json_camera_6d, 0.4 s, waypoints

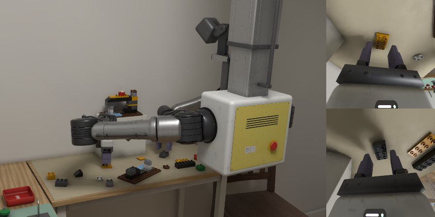R 5 194 2050, -5 97 24, 89 15 -43, 45. L -259 229 1883, -5 97 24, 18 25 -95, 43. Base. Camera 734, 5 -97 -24
{"right": {"position": [0.005, 0.194, 2.050], "rotation": [0.456, -0.194, 0.868, 0.888, 0.152, -0.433], "gripper": 0.045}, "left": {"position": [-0.259, 0.229, 1.883], "rotation": [0.982, 0.004, 0.190, 0.183, 0.248, -0.951], "gripper": 0.043}, "base": [0.000, 0.000, 0.000]}

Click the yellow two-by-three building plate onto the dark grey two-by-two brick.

{"right": {"position": [0.005, 0.194, 2.050], "rotation": [0.456, -0.194, 0.868, 0.888, 0.152, -0.433], "gripper": 0.045}, "left": {"position": [-0.259, 0.256, 1.889], "rotation": [0.982, 0.004, 0.191, 0.184, 0.249, -0.951], "gripper": 0.043}, "base": [0.000, 0.000, 0.000]}
